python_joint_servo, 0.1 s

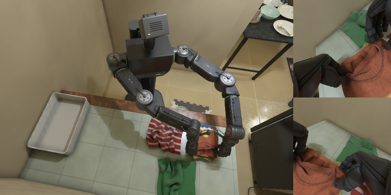R joints 89 -20 -92 35 69 -69 86, 620 182 934, -10 33 -94, 92 -33 -21, 27, tips 13 20 105, 18 60 105, 3 60 105, -10 60 102, -23 61 91. L joints 89 44 -92 61 94 -63 1, 650 306 925, -22 -1 -98, -94 28 21, 0, tips 12 -33 105, 18 -43 106, 4 -42 106, -11 -39 103, -23 -40 92. Torso joints 673. Base. Camera 738 -148 1909, -45 10 -89, 17 99 2
right.servo_j([1.555, -0.345, -1.606, 0.616, 1.198, -1.208, 1.501])
right.gripper.move(0.027)
right.move_thumb(0.013, 0.020, 0.105)
right.move_index(0.018, 0.060, 0.105)
right.move_middle(0.003, 0.060, 0.105)
right.move_ring(-0.010, 0.060, 0.102)
right.move_little(-0.023, 0.061, 0.091)
left.servo_j([1.561, 0.772, -1.601, 1.073, 1.639, -1.094, 0.020])
left.gripper.move(0.000)
left.move_thumb(0.012, -0.033, 0.105)
left.move_index(0.018, -0.043, 0.106)
left.move_middle(0.004, -0.042, 0.106)
left.move_ring(-0.011, -0.039, 0.103)
left.move_little(-0.023, -0.040, 0.092)
torso.move(0.673)
base.move(0.000, 0.000, 0.000)

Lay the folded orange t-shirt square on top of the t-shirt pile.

right.servo_j([1.556, -0.345, -1.606, 0.619, 1.197, -1.210, 1.505])
right.gripper.move(0.028)
right.move_thumb(0.013, 0.019, 0.105)
left.move_thumb(0.016, -0.064, 0.088)
left.move_index(0.015, -0.023, 0.096)
left.move_middle(0.004, -0.033, 0.101)
